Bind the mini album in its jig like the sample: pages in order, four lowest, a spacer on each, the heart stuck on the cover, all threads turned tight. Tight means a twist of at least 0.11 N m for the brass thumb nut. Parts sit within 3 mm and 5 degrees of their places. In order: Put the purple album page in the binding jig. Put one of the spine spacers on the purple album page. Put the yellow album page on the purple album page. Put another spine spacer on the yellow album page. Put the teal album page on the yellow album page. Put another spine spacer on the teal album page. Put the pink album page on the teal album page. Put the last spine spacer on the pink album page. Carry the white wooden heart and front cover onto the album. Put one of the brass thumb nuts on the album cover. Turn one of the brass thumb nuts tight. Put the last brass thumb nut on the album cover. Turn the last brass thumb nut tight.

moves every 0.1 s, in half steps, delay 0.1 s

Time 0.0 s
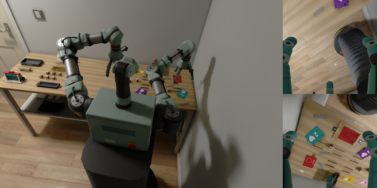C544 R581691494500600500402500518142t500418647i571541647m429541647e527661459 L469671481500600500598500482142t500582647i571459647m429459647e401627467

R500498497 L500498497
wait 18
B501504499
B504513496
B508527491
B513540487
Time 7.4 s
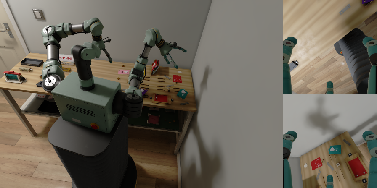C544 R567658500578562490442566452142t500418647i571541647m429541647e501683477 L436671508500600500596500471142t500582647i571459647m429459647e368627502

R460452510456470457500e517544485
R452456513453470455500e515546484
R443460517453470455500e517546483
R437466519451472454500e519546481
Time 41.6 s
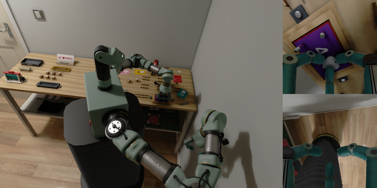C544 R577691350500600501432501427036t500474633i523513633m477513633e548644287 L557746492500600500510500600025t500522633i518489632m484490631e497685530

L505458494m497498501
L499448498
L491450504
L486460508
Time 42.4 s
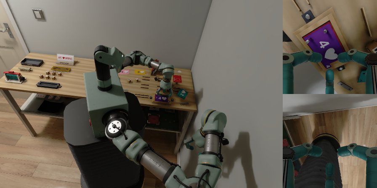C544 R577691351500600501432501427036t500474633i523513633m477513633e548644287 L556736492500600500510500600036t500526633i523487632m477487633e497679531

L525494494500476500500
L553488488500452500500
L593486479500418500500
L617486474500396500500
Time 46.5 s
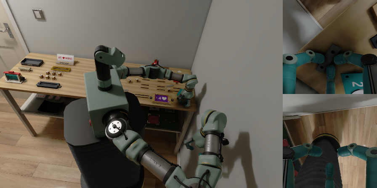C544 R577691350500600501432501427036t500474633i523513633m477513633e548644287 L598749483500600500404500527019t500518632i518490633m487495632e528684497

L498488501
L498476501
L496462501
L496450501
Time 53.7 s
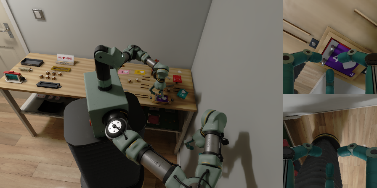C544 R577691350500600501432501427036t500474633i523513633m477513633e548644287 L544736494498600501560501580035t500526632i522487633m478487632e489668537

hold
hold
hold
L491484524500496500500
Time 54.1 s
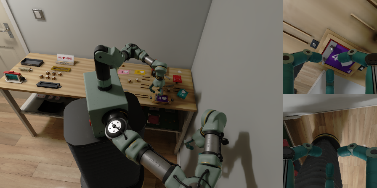C544 R577691351500600501432501427036t500474633i523513633m477513633e548644287 L544735495500600500560500580035t500526632i522487633m478487632e488668538

L479470553500492500500
L466450592500486500500
L457440613500482500500
L453434629500478500500
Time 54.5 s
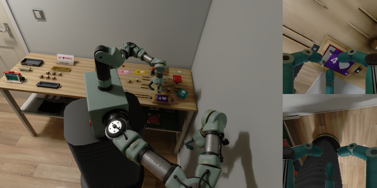C544 R577691350500600501432500427036t500474633i523513633m477513633e548644287 L541731502500600500557500582035t500526632i522487633m478487632e482665540

L451434633500474500500
L452438637500472500500
L450444638500472500500
L450448638500470500500
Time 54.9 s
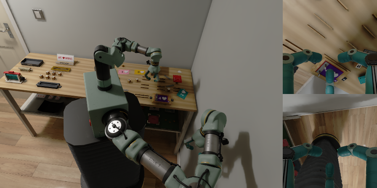C544 R577691351500600501432501427036t500474633i523513633m477513633e548644287 L533720527500600500543500590035t500526632i522487633m478487632e463659545

L448454639501468502500
L448468642501466502500
L447486645501466502500
L447502645502464499500
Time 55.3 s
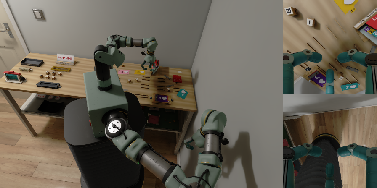C544 R577691351500600501432501427036t500474633i523513633m477513633e548644287 L526713547500600499528501596036t500526632i522487633m478487632e455657546

L448516642502464499500
L451538630503466500500
L458562612503474500500
L472598573
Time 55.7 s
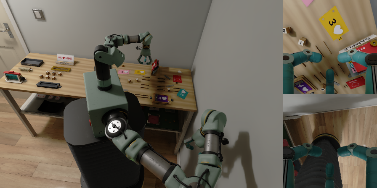C544 R577691351500600501432501427036t500474633i523513633m477513633e548644287 L518715571500600499509501600036t500526632i522487633m478487632e451658546

L486622538502496499500
L494618509
L499592498502502499500
L500552497
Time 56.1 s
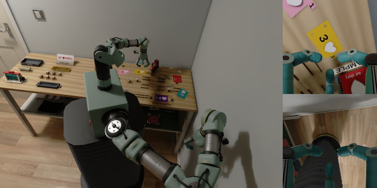C544 R577691351500600500432500427036t500474633i523513633m477513633e548644287 L514736581500600500503500600036t500526632i522487633m478487632e454665546

hold
L499504498
hold
hold
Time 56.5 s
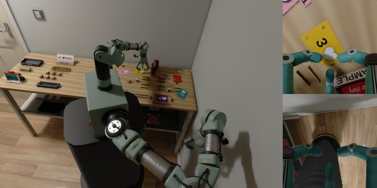C544 R577691351500600500432500427036t500474633i523513633m477513633e548644287 L514741581500600500503500600036t500526632i522487633m478487632e454666546

hold
L498496497
L499494496
hold
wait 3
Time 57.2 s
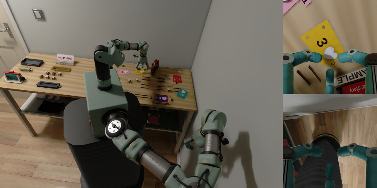C544 R577691351500600500432500427036t500474633i523513633m477513633e548644287 L514740580500600500503500600036t500526632i522487633m478487632e454666546

L500514497
L502528496
L502538496
L500534497
L499524498500498500500
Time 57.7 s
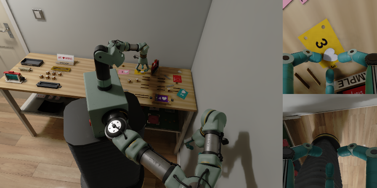C544 R577691351500600500432500427036t500474633i523513633m477513633e548644287 L515744580500600500503500600036t500526632i522487633m478487632e455668545

L498516497
L498508497
L498504497
hold
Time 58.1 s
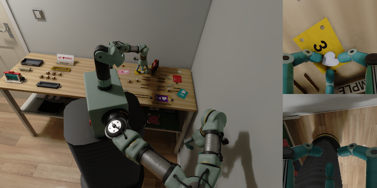C544 R577691351500600500432500427036t500474633i523513633m477513633e548644287 L515748580500600500502500600036t500526632i522487633m478487632e456669545

hold
L499498498
Lt500494500i496502500m504502500
hold
Li496502500
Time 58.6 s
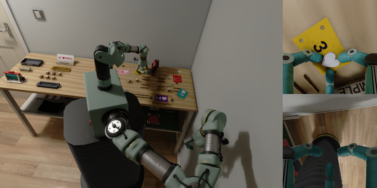C544 R577691351500600500432500427036t500474633i523513633m477513633e548644287 L515749580500600500502500600031t500523633i521488633m479488632e456669545

Lt500497500i496502500m504502500
Lt500497500i496502500m504502500
Lt500502500i500501500m501501500
Lt500498498i495503497m504502498
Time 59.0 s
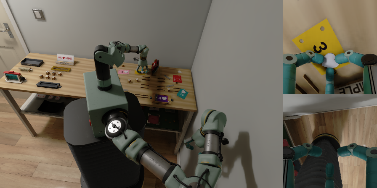C544 R577691351500600500432500427036t500474633i523513633m477513633e548644287 L515748580500600500502500600025t500520633i518489633m482490633e456669545

Lm504502497
L499494498t500496498i494503497m505503497
L499488498m506503497
L499476498t500495498i493504497
L499462498t500495497i492504496m507504496
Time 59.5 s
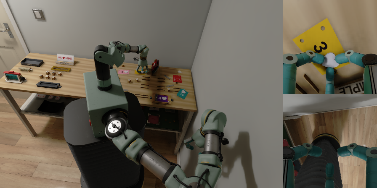C544 R577691351500600500432500427036t500474633i523513633m477513633e548644287 L515748580500600500502500600025t500521633i518490633m483490632e456669545

L499448498
L499440498t500494496i491505494m509505495
L499448498e502476503
L498466497t500493496i490506493m510506494
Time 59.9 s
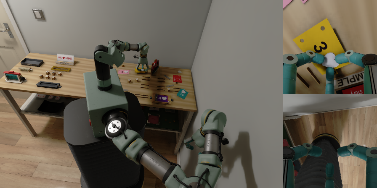C544 R577691351500600500432500427036t500474633i523513633m477513633e548644287 L515740580500600500502500600024t500520633i517490633m483490633e454666546

Lt500492496i489507493m511506493
Lt500492495i488507492m512507492
L499496498
Lt500490494i487508491m513507491
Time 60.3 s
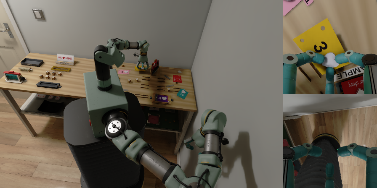C544 R577691351500600500432500427036t500474633i523513633m477513633e548644287 L515738580500600500502500600024t500520633i518490633m483490633e454664546

L499490498
L499464498i485508490m514508490
L500430497t500489493i485509489m515509489
L505392489500494500500
L513372473500492500500
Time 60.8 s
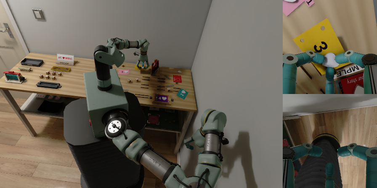C544 R577691351500600500432500427036t500474633i523513633m477513633e548644287 L515733580500600500502500600024t500520633i518490633m483490633e454663546

L533388434500496500500
L553422397500506500500
L569454368500516503500
L576472357500518503500
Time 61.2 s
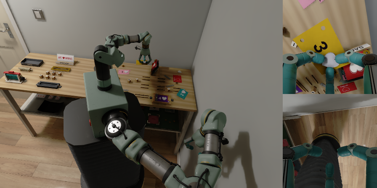C544 R577691351500600500432500427036t500474633i523513633m477513633e548644287 L519716572501600500500500600024t500520633i518490633m483490633e453658546

L578486356498518501500
L577500354499516498500
L575520356499512498500
L575534358500510500500
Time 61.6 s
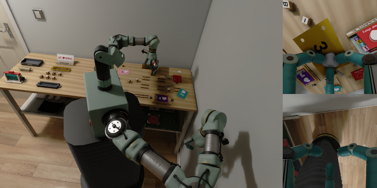C544 R577691351500600500432500427036t500474633i523513633m477513633e548644287 L532713549500600500510500599024t500520633i518490633m483490633e462657545

L574548361e596522479
L573554362500504500500
L571560364
L570562365499500498500
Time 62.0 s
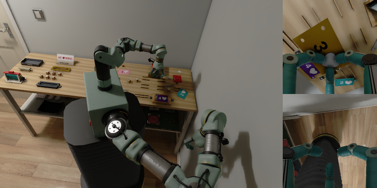C544 R577691351500600500432500427036t500474633i523513633m477513633e548644287 L546721523499600501515499599024t500520633i518490633m483490633e481662541

L569566368499496498500
L566566373499494498500
L556558394499492498500
L543544419499494498500
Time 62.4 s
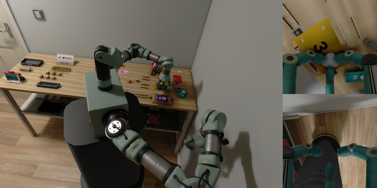C544 R577691351500600501432500427036t500474633i523513633m477513633e548644287 L558732501499600501513500599024t500520633i518490633m483490633e498670533

L523526453
hold
hold
hold
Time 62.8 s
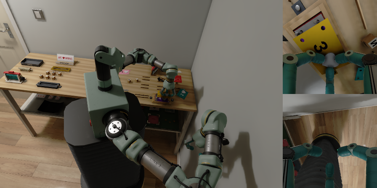C544 R577691350500600501432501427036t500474633i523513633m477513633e548644287 L562737493500600500511500599024t500520633i518490633m483490633e502672529

hold
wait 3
L497498502
hold
hold
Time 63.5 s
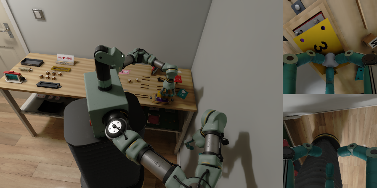C544 R577691350500600501432501427036t500474633i523513633m477513633e548644287 L562737493500600500511500599024t500520633i518490633m483490633e502673529

L498498501
L498498501500498500500t500488493i484509489
hold
hold
L489500495
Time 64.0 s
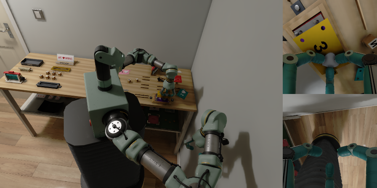C544 R577691350500600501432501427036t500474633i523513633m477513633e548644287 L562737493500600500510500599024t500520633i518490633m483490633e502673529

L481500494
L477502492
L478502494
L485502493
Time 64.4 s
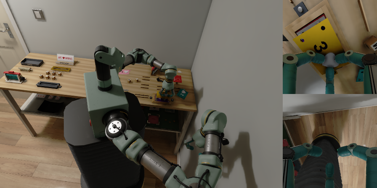C544 R577691350500600501432501427036t500474633i523513633m477513633e548644287 L560738493500600500510500600024t500520633i518490633m483490633e500673530

L489500495
L493502498
L494504499
L497508500
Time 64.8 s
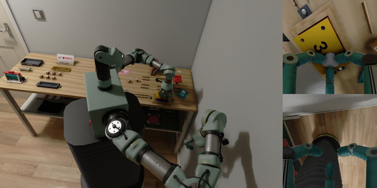C544 R577691350500600501432501427036t500474633i523513633m477513633e548644287 L559738492500600500510500599024t500520633i518490633m483490633e500673531

L498508501
L498506501
hold
hold
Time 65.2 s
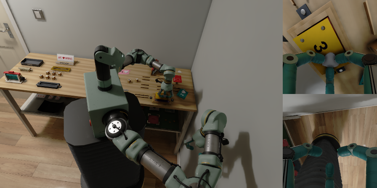C544 R577691350500600501432501427036t500474633i523513633m477513633e548644287 L559740492500600500510500600024t500520633i518490633m483490633e500674530

hold
L497506500
L497514500
L497522500
L499522498
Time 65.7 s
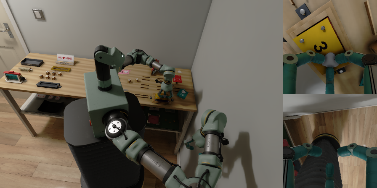C544 R577691350500600501432501427036t500474633i523513633m477513633e548644287 L558741492500600500510500600024t500520633i518490633m483490633e500675530

L499518498
L497512500
hold
hold
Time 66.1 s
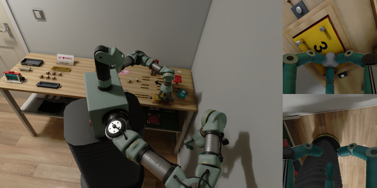C544 R577691350500600501432501427036t500474633i523513633m477513633e548644287 L559745492500600500510500599024t500520633i518490633m483490633e500677530

hold
Lt500491494i487507492m512507492
Lt500497498i495502498m504503498
Lt500501500i501500500m499500500
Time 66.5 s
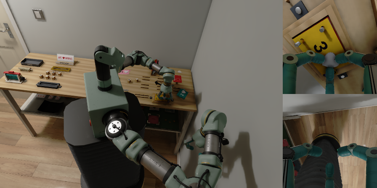C544 R577691350500600501432501427036t500474633i523513633m477513633e548644287 L558745492500600500510500600024t500520633i518490633m483490633e499677530

Lt500502500i502499500m498499500
Lt500503500i503498500m497498500
hold
Lt500501500i501499500
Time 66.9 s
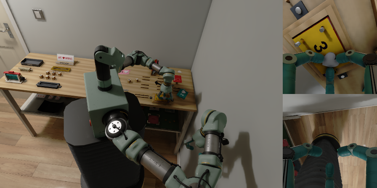C544 R577691350500600501432501427036t500474633i523513633m477513633e548644287 L558745492500600500510500600029t500523633i519489633m481489633e499677530

hold
L498496501t500503500i502499500m497498500
L498486501
L498474501
L499458498
L497450500
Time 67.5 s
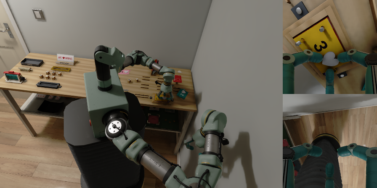C544 R577691350500600501432501427036t500474633i523513633m477513633e548644287 L558743492500600500510500600035t500526633i522488633m478487633e500677530

L492452503
L486460508
L486474508
hold
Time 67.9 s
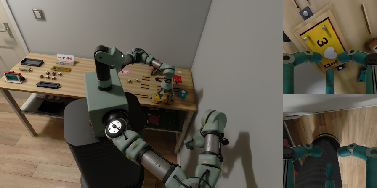C544 R577691350500600501432501427036t500474633i523513633m477513633e548644287 L558736492500600500510500599036t500526633i522487633m477487633e499672531

hold
hold
hold
B502501495
B507503481
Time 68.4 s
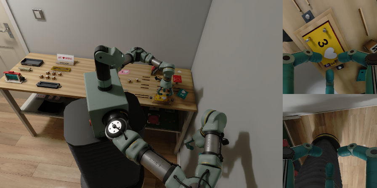C544 R577691350500600501431501427036t500474633i523513633m477513633e548644287 L557735493500600500510500599036t500526633i522487633m477487633e499671532

B514507462
L501500502 B519509448
B520509447
B516507457
